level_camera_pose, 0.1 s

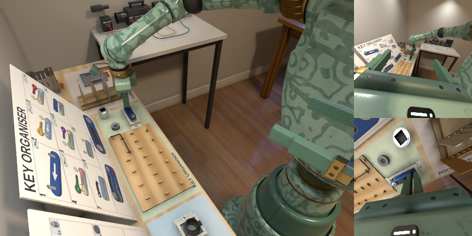R -176 530 637, 0 100 0, -24 0 97, 6. L 179 222 236, -67 7 74, 74 13 66, 110. Base. Camera 577, 1 69 73, 100 -1 0
R456632409500600500476500597006 L545556309433507574574513566110 B500500500

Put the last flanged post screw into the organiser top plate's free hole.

R456633409500600500476500597000
